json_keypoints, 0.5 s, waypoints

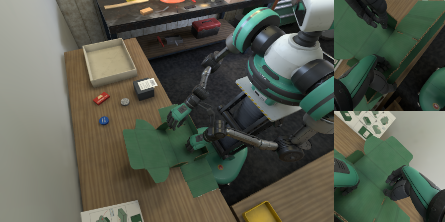R 456 -61 108, 20 7 -98, 96 17 21, 17, tips 16 31 125, 21 63 126, 4 63 125, -12 63 122, -27 66 110. L 373 47 25, -21 7 -98, -91 35 22, 51, tips 15 -14 125, 21 -80 126, 4 -80 125, -13 -80 121, -27 -82 109. Base. Camera 686 294 867, -24 -51 -83, -92 40 3
{"right": {"points": [432.3, -69.2, 225.5, 438.1, -64.3, 104.4, 473.6, -58.1, 111.9], "thumb": [15.5, 31.0, 124.8], "index": [21.4, 63.1, 125.8], "middle": [4.0, 62.7, 125.4], "ring": [-12.4, 63.0, 121.8], "little": [-27.3, 65.7, 109.5]}, "left": {"points": [398.5, 38.5, 141.7, 341.3, 59.8, 32.5, 405.6, 34.8, 16.8], "thumb": [14.8, -14.2, 124.6], "index": [21.0, -80.1, 125.5], "middle": [4.0, -79.7, 125.1], "ring": [-12.5, -79.9, 121.1], "little": [-27.4, -82.1, 109.4]}, "base": [0.0, 0.0, 0.000]}

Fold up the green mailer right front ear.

{"right": {"points": [358.5, -148.8, 217.3, 341.8, -155.8, 93.7, 404.4, -127.5, 103.1], "thumb": [15.1, 14.7, 124.8], "index": [21.4, 79.1, 125.8], "middle": [4.0, 79.2, 125.4], "ring": [-12.5, 79.8, 121.8], "little": [-27.4, 82.1, 109.7]}, "left": {"points": [398.6, 37.7, 122.0, 334.3, 63.2, 17.1, 401.0, 37.2, -3.6], "thumb": [14.8, -15.7, 124.4], "index": [22.0, -90.3, 126.4], "middle": [4.0, -79.6, 125.1], "ring": [-12.5, -79.5, 121.1], "little": [-27.5, -81.4, 109.4]}, "base": [-0.1, -0.1, 0.000]}
